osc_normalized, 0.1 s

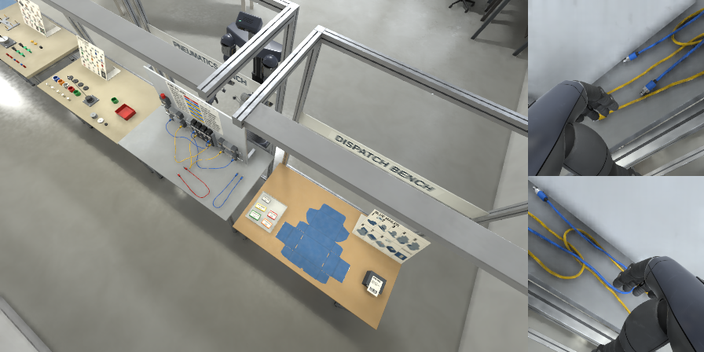R 448 -146 992, -3 0 -100, 100 0 -3, 82, tips 15 -3 125, 21 93 127, 4 96 125, -12 96 122, -28 97 106. L 449 138 979, -6 0 -100, -100 0 6, 82, tips 15 2 125, 21 -94 126, 4 -96 125, -12 -96 122, -28 -97 106. Base. Camera 1400 986 2604, -36 -20 -91, -56 83 4

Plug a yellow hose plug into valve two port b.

[0.120, -0.014, -0.044, -0.002, 0.019, 0.001, -0.64, 0.001, 0.013, -0.001, 0.000, 0.000, 0.000, 0.000, -0.025, 0.000, 0.000, -0.025, 0.000, 0.000, -0.019, 0.006, 0.126, 0.012, -0.077, 0.014, 0.038, -0.002, -0.61, 0.000, -0.009, 0.002, 0.000, 0.017, 0.001, 0.000, 0.030, 0.000, 0.000, 0.025, 0.000, 0.000, 0.000, 0.000, 0.000, 0.000, 0.000]
